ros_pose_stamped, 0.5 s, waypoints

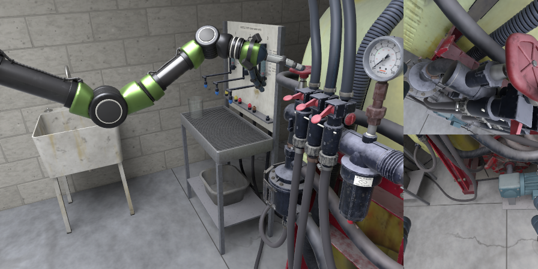R 508 -265 949, 71 34 -62, 19 -93 -30, 126, tips 0 -75 146, 12 74 147, -12 74 147. L 898 126 1385, 74 -15 -65, 26 -84 48, 126, tips 0 83 141, 12 -74 147, -12 -74 147. Camera 381 -592 1612, 31 85 -42, 93 -37 -6
right_pose: {position: {x: 0.5080, y: -0.2649, z: 0.9492}, orientation: {x: -0.899, y: -0.025, z: -0.399, w: 0.179}}
right_gripper: {position: 0.1261}
right_thumb: {thumb_x: 0.0000, thumb_y: -0.0748, thumb_z: 0.1456}
right_index: {index_x: 0.0115, index_y: 0.0736, index_z: 0.1468}
right_middle: {middle_x: -0.0115, middle_y: 0.0736, middle_z: 0.1468}
left_pose: {position: {x: 0.8983, y: 0.1263, z: 1.3847}, orientation: {x: 0.882, y: 0.223, z: 0.376, w: 0.179}}
left_gripper: {position: 0.1261}
left_thumb: {thumb_x: 0.0000, thumb_y: 0.0833, thumb_z: 0.1415}
left_index: {index_x: 0.0115, index_y: -0.0741, index_z: 0.1465}
left_middle: {middle_x: -0.0115, middle_y: -0.0741, middle_z: 0.1465}

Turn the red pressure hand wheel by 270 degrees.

right_pose: {position: {x: 0.5086, y: -0.2669, z: 0.9480}, orientation: {x: -0.899, y: -0.025, z: -0.399, w: 0.179}}
left_pose: {position: {x: 0.9005, y: 0.1598, z: 1.3693}, orientation: {x: 0.887, y: 0.214, z: 0.373, w: 0.167}}
left_thumb: {thumb_x: 0.0000, thumb_y: 0.0657, thumb_z: 0.1493}
